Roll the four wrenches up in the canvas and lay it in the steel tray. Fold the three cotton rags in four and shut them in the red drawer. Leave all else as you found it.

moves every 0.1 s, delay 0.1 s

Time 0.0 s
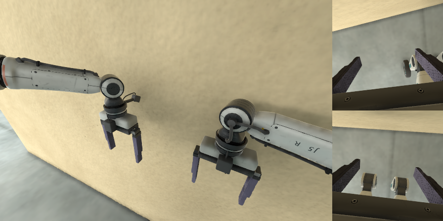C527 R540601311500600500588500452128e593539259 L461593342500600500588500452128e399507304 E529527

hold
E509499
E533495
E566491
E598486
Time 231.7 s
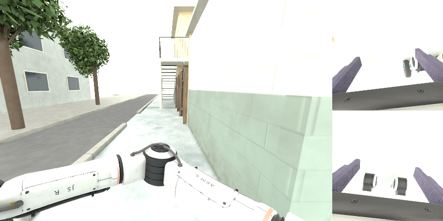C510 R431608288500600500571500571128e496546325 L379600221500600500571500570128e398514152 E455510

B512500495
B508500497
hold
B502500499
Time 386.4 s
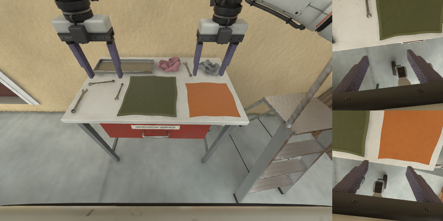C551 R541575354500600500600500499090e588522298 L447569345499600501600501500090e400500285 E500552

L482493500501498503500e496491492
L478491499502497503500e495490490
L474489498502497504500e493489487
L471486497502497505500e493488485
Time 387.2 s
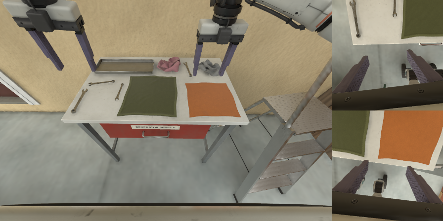C551 R541575354500600500600500499090e588522298 L424559343487599506599512510090e394490272 E500552

L458482486502494504500e489488474
L457483483501493504500e489490473
L457484480501493503500e488491472
L457486477501493502500e487493470
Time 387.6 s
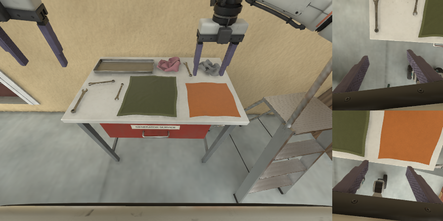C551 R541575354500600500600500499090e588521298 L405551336482598507597517520090e388486260 E500552

L458489474501493502500e487496468
L460491472500493501500e488499468
L462494469500493499500e487501468
L465498468499493498500e487504467
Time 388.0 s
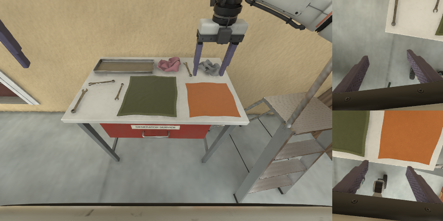C551 R541575354500600500600500499090e588521298 L387547325480598507594517530090e382485245 E500552

L469503466499494497500e487507468
L474507466499495496500e487510468
L479511467499495495500e488513470
L484515469498496494500e488517473
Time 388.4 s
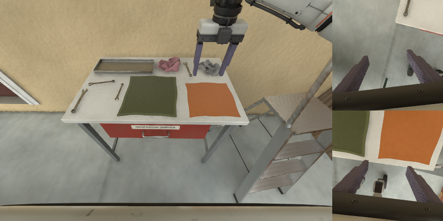C551 R541575354500600500600500499090e588522298 L374549310486599505592511538090e375491231 E500552

L488518471498498493500e488520476
L492521474498499492500e489521478
L496523477498500492500e490523481
L499525481499500492500e490525484
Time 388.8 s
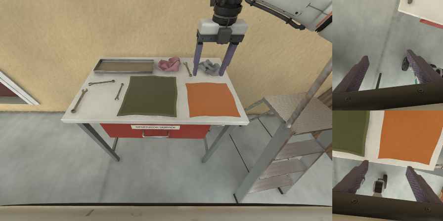C551 R541575354500600500600500499090e588522298 L370557298498600503591501540090e370501220 E500552

L501527485499500493500e491525487
L502528489499501494500e491527491
L503528493499501495500e492527494
L505528497500502495500e493527498
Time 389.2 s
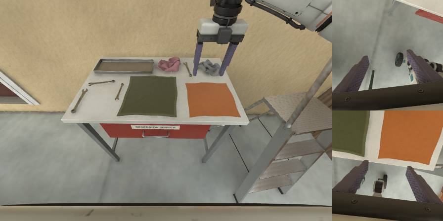C551 R541575354500600500600500499090e588522298 L370569292508600502592492539090e366512216 E500552

L506527500500502496500e494525501
L508526502499503497500e494524504
L510525504499504498500e495522505
L512523506500505498500e496520508
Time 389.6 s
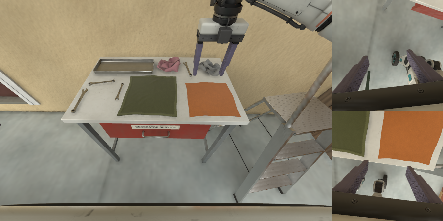C551 R541575354500600500600500499090e588522298 L373581292514599501592486536090e364523217 E500552

L513521508500505498500e496521509
L514518509500506499500e497516511
L514516509500506500500e497513512
L513514509500507501500e497512513
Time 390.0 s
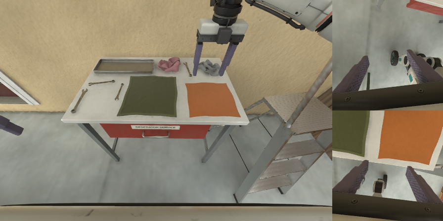C551 R541575354500600500600500499090e588522298 L378589295516599500594484529090e363529220 E500552

L512511510501507502500e498508513
L512510510501507502500e498506513
L511508510500506502500e499505513
L509506510500506503500e500503513
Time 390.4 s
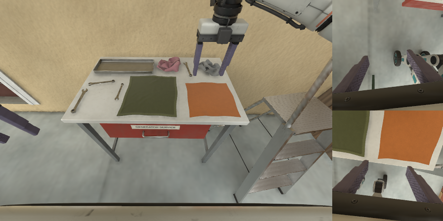C551 R541575354500600500600500499090e588521298 L385595300514599499598487517090e362533228 E500552

L508504509501506503500e500501511
L507504508501506503500
L506503507501505503500
L504502507501505503500
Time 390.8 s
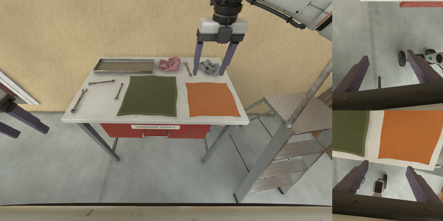C551 R541574354500600500600500499090e588521298 L388597304509600499599491509090e362533233 E500552

L503501506501504503500
L503501505500504503500e500498507
L502500505500503503500e500498506
L501500504501503503500e500499506
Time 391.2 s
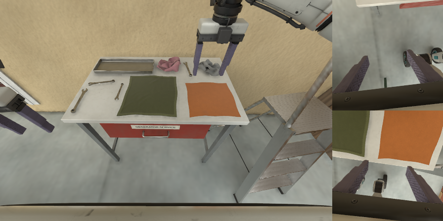C551 R541575354500600500600500499090e588522298 L389598306504600499600496502090e363534236 E500552

L501500503501502503500e500500504
L501499502500502502500e500500504
L500500502
L499500502500501501500
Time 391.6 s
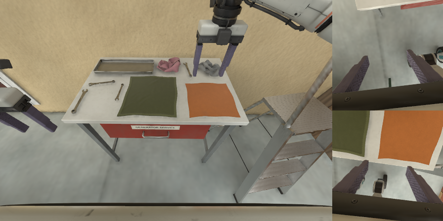C551 R541576354500600500600500499090e588522298 L390598308501600500600499499090e363534238 E500552

Le499498499
hold
Le499498498
Le500499500
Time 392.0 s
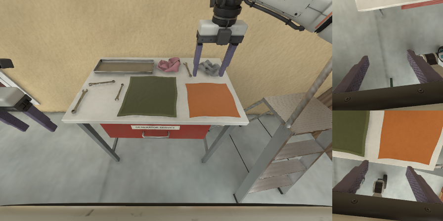C551 R541576354500600500600500499090e588522298 L390598308500600500600500498090e363534238 E500552

hold
hold
R498501500500500501500
R494502499500501503500
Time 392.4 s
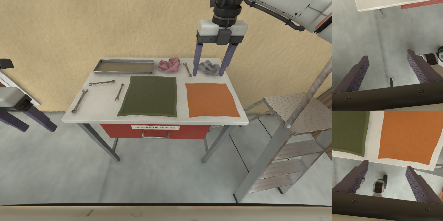C551 R541576354500600500600500499090e589522298 L390598308500600500600500498090e363534238 E500552

R488504498499502506500
R483506497498503509500e502502500
R478506497498505511500e504503499
R472505496497506513500e503504499
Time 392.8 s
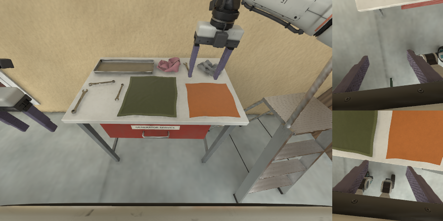C551 R534578353487599498599512493090e590524298 L390598308500600500600500498090e363534238 E500552

R467505494496507516500e504506499
R463503494495509519500e507509498
R460500493493512521500e509510497
R458495494491514523500e510510496
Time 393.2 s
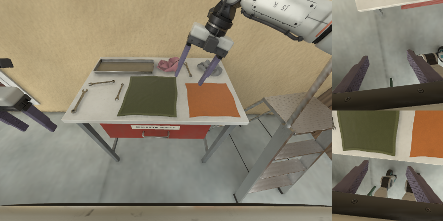C551 R518579351461592494590537478090e592527297 L390598308500600500600500498090e363534238 E500552

R456490495489516525500e510511496
R456483498486519527500e509512496 Le500500500
R459478502483521528500e509513496 Le500503500
R464473507481523528500e511514496
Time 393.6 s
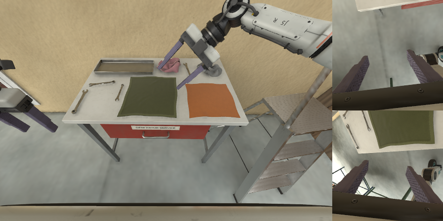C551 R501574350431572493565558451090e595531296 L390599308500600500600500498090e363534238 E500552

R471469514477526529500e511514495
R478466522474528530500e511515494
R489468531470530530500e511514494
R500473538467531530500e511515493
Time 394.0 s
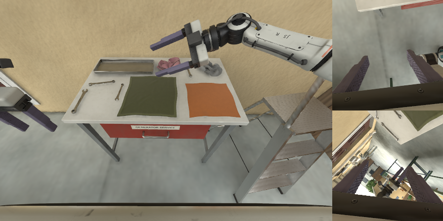C551 R489558359405530511504545411090e600537293 L390598308500600500600500498090e363534238 E500552

R510481546464532529500e510516492
R517489548460532528500e507514494
R520499548457531528500e504511496
R517505544456529528500
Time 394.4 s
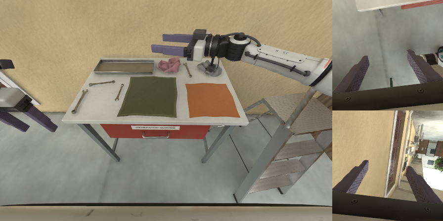C551 R494554377410509542457488410090e603542291 L389598308500600500600500498090e363534238 E500552

R514510537457527527500
R511513529459525527500
R510515524462524527500e492501505
R511520519464524526500e492499505
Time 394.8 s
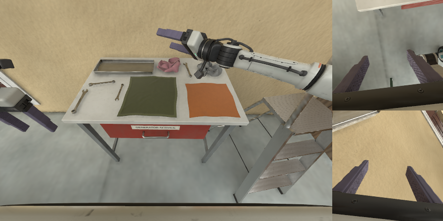C551 R501558392429511569450423461090e602543292 L390598308500600500600500498090e363534238 E500552

R512523514465525527500e490500506
R514526509467526527500e491500505
R516529505469527526500e491499505
R519532501470528525500e491499505
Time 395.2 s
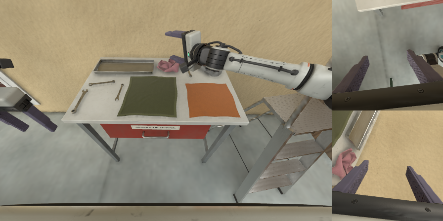C551 R506569397451526583484404521090e598543294 L390598308500600500600500498090e363534238 E500552

R524532498471530525500e491498505
R532533497471534525500e491496505
R543532497471539525500e491495505
R550529496472540523500e492493505
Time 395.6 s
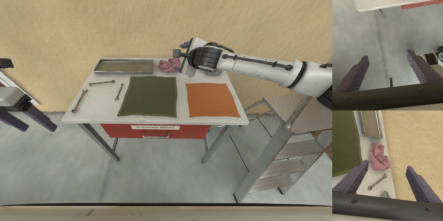C551 R519583396478550584538425554090e594543296 L390598308500600500600500498090e363534238 E500552

R548522492474536518500e494490504
R541514489477529514500e498487502
R531507486480523511500e498485502
R525503485482519508500e497484502
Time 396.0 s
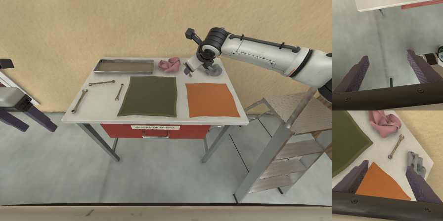C551 R538592392500575566580461545090e593539297 L390598308500600500600500498090e363534238 E500552

R518499483484516507500e497483502 Le500500500
R513496483486513506500e497483501
R510493483488511505500e498482500
R508492484489509505500e499486500
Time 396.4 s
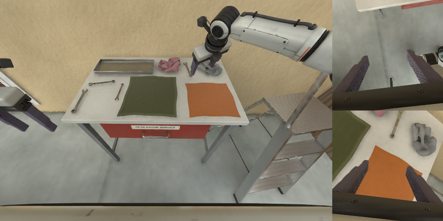C551 R546590384504590544593480530090e592529297 L390597308500600500600500498090e363534238 E500552

R506491485490508505500e499487500
R504492487491507504500e498489500
R502493489492505503500e497491500
R501493491494504503500e498492500
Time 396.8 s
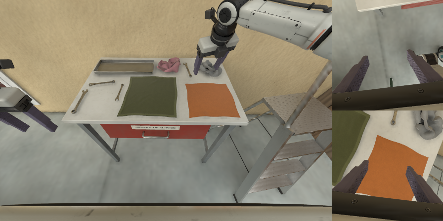C551 R548587378502595531597490522090e591525297 L390598308500600500600500498090e363534238 E500552

R500494492495503503500e499492499
R501495494496503502500
R500497497
R500499498
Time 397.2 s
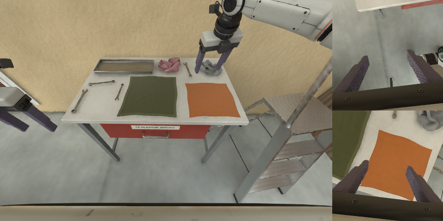C551 R548584375501597526598494518090e591522297 L390598308500600500600500498090e363534238 E500552

hold
hold
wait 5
R499500499 B501500501
B509500511
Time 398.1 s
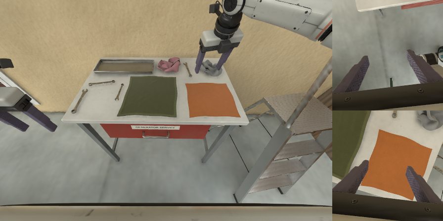C551 R548584375501597526598494519090e591522297 L390598308500600500600500498090e363534238 E500552

B521500528
R499502503 L499501501 B534501545
R498502503 L499502501 B543502557
L499501500 B546503561
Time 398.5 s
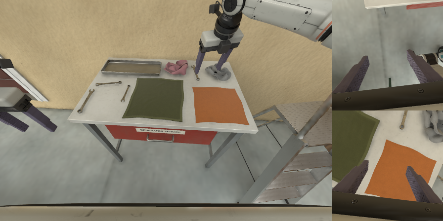C551 R548584375500596526598494519090e589522302 L389598308500600500600500498090e362534237 E500552

R498500500 B544503558
B537502549
R501499499 B526501535
B512500516
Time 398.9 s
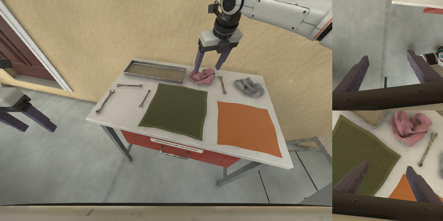C552 R547585375501597526598494519090e590522298 L389598307500600500600500498090e363534237 E500552

R503498498 L501499499 B507500495
B514500475
R502501501 L502500502 B528499459
R501504503 B540498446
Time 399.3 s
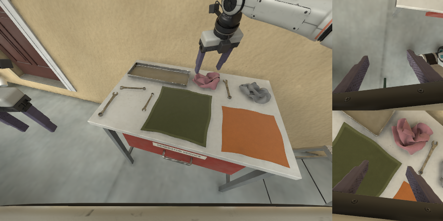C551 R548584375501596526598494518090e591522298 L390598308500600500600500498090e363534239 E500552

R502503502 L501501503 B545498439
L501500501 B545498439
B540498446
B530498459
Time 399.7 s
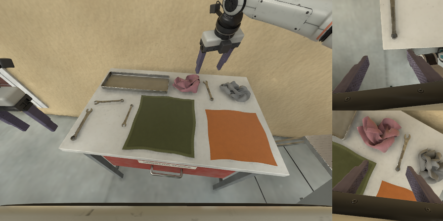C552 R548584375501597526598494519090e593522297 L390598308500600500600500498090e364534243 E500552

R499499499 B517499476
R498498498 L499499497
R497498498 L498499497
hold
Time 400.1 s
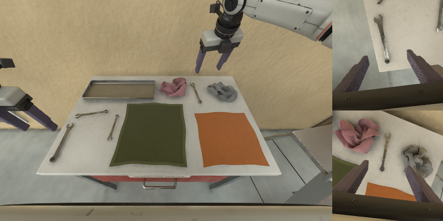C552 R548584375500597526598495519090e591522297 L390598308500600499600500498090e363534238 E500552

hold
hold
hold
hold
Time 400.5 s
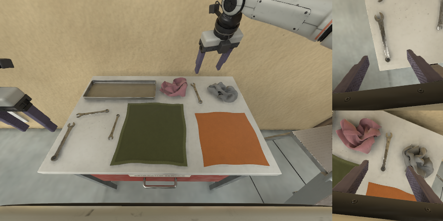C551 R548584375501597526598494519090e591522297 L390598308500600500600500498090e363534238 E500552

R500506502500500500496 L500504501500500500496
R500513504500500501490 L499508502500500500490
R499520505 L498513502500499500500
R499524507501501501487 L498517503500499500481
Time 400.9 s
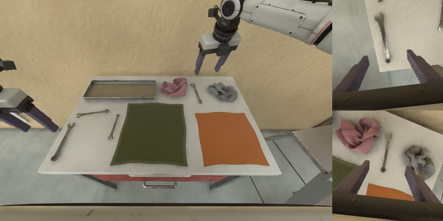C551 R548589376500597526598495519080e591525297 L389601309500600500600500499090e363534238 E500552

R500529508 L498519504
R500531509500501501492 L498520504500499500491
R499531509500501502500 L498520504
R499531508501501502492 L498520504501499500492
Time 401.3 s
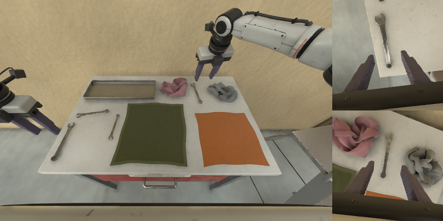C551 R547601380499597526598497517064e589531299 L388609310500600499600500500063e363535240 E500552

R500531508e494514501 L497520504
R499531508500501501493e489512503 L497520503500499500493
R499529508500501502500e490515502 L498519504
R500527507501501501497e491516503 L498518503500499500497
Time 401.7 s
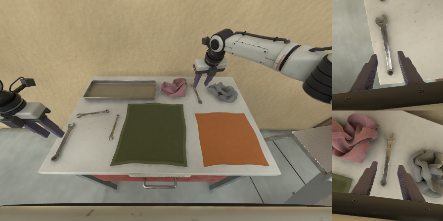C551 R547616384497596526599499516049e584540300 L387619312500600499600500501048e364537242 E500552

R500521506 L499513503
R500515504501500501500 L498510501
R499507503500500501500 L499505501
R500502501
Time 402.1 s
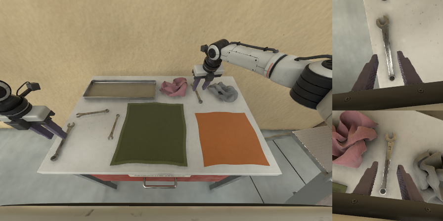C551 R547623386496596527599500515046e581543301 L387623313500600500600500502045e364537243 E500552

hold
hold
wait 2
R500502500 L500502500
R500503500500500500497 L500504500500500500497
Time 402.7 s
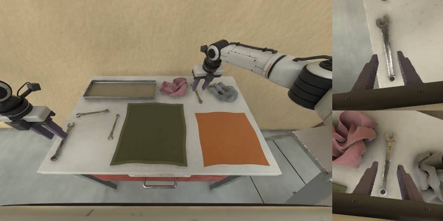C551 R547623386496596527599500515046e581543301 L387623313500600500600500502045e364537243 E500552

R500506500 L500506500
R500507500 L500507500
R500508500 L500509500
R500508500 L500509500
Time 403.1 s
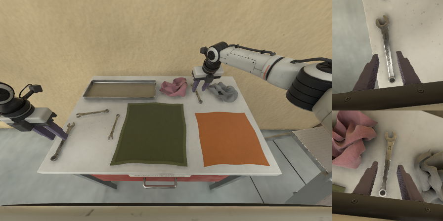C551 R547625386496596527599500515046e580545301 L387626313500600500600500502042e364538244 E500552

R500508500500500500495 L500509501
R500507500 L500508501
R500506500 L500506500501499500497
R500504500 L500504500
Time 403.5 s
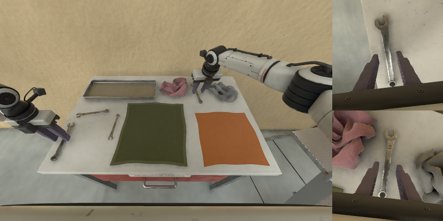C551 R547629386496596527599500515041e580547301 L387629313500600500600500502042e364539245 E500552

R500502500 L500502500500500500500
L500501500
hold
hold
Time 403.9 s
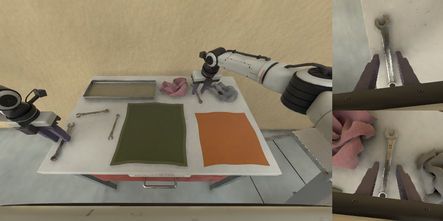C551 R547630386496596527599500515041e579547301 L387630313500600500600500503039e364539245 E500552

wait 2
R500501500 L500501500
R500502500 L500502500
R500502500 L500502500
R500502500 L500502500
hold
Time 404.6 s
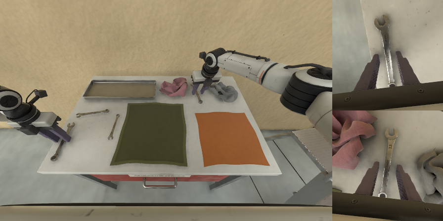C551 R547630386496596527599500515041e579547301 L387631313500600500600500503039e364539245 E500552

hold
hold
R500501500 L500501500
R500502500 L500502500
R500503500 L500503500
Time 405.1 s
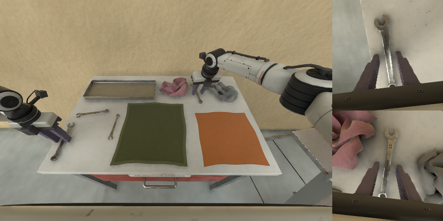C551 R547631386496596527599500515041e579548301 L387632313500600500600500503039e365539245 E500552

hold
R500504500
R500504500500500500500
hold
hold
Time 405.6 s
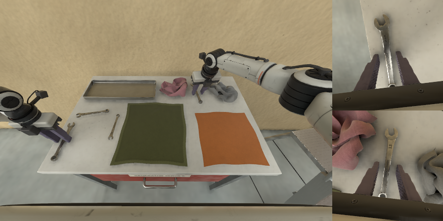C551 R547631386496596527599500515041e579548301 L387632313500600500600500503039e365539246 E500552

R500501500 L500501500
R500500500 L500499500
R500499500
hold
